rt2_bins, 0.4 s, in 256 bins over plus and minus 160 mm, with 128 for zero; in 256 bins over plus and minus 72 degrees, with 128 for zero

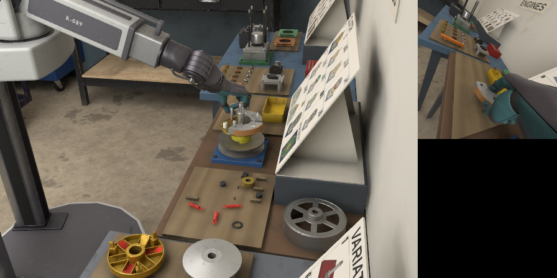R 628 -13 49, 8 7 -99, 78 62 10, 31, tips 16 51 117, 20 98 121, 5 96 123, -9 26 81, -17 28 72. Base. Camera 576 -1231 660, -2 87 -50, 100 0 -4

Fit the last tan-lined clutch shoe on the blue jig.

0 122 99 160 128 127 119 210 128 128 128 128 128 128 128 128 128 128 128 128 128 128 128 128 128 128
